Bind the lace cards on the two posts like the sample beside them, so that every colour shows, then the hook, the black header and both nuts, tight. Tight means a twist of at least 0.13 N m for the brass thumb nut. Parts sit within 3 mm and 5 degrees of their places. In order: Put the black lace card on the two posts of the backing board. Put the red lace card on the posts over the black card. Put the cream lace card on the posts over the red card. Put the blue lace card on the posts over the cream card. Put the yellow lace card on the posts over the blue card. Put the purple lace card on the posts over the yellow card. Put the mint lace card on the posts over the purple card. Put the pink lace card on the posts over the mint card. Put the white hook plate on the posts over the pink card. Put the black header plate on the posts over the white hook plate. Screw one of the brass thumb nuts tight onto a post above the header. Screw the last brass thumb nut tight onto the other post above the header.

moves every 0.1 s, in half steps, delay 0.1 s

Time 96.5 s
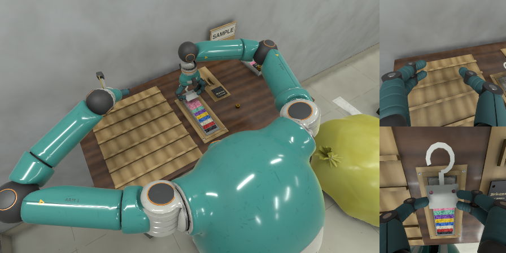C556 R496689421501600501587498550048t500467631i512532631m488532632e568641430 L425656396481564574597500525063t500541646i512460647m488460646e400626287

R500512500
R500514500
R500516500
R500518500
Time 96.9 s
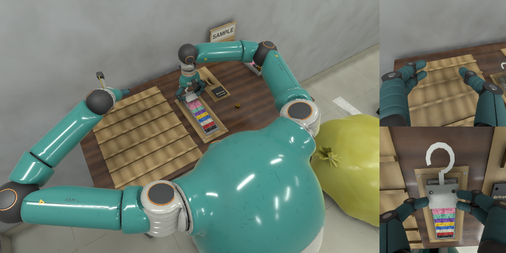C556 R496692421501600501587498550048t500467631i512532631m488532632e569642430 L425656396481564574597500524063t500541646i512460647m488460646e400626287

R500512500
hold
hold
R500504500
R500506500t500501500i500499500m500499500
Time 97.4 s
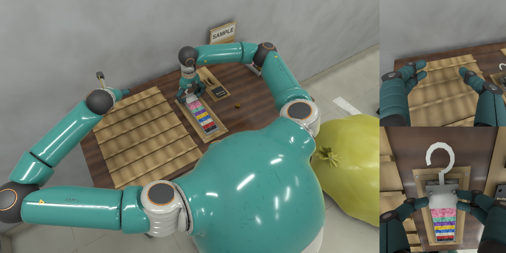C556 R496693421501600501587498550048t500467631i512532631m488532632e569643430 L425656396481564574597500524063t500541646i512460647m488460646e400626287

R500506500t500499501i500501501m500501501
Rt500498503i500502504m500502504
Rt500497504i500504505m500504505
R500498500m500503504
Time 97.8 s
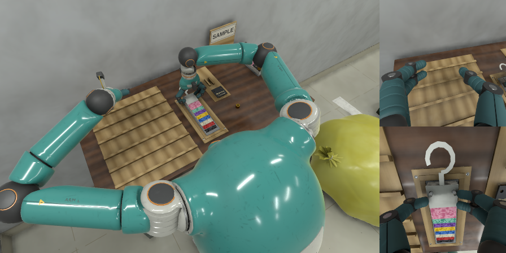C556 R496694421501600501587498550051t500465633i512534634m488534634e569644430 L425656396481564574597500524063t500541646i512460647m488460646e400626287

R500486500i500502503
R500470500
R500452500m500501500
R500446500t500499500
